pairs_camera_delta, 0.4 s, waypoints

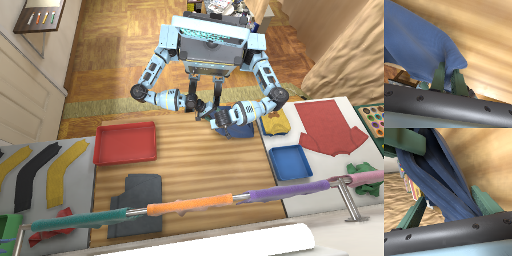R 162 -65 1149, 79 46 41, -60 43 68, 88. L 162 -10 1075, 7 17 98, -98 18 3, 13. Base. Camera 1835, 2 -43 -90

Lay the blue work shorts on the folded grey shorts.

R: position x=+7 y=+0 z=+2 rotation rx=+0.2 ry=+0.1 rz=-0.4 grip=+1 | L: position x=+0 y=+0 z=+0 rotation rx=+0.0 ry=+0.2 rz=-0.3 grip=-7 | base forward=+0 left=+0 turn_left=+0.0
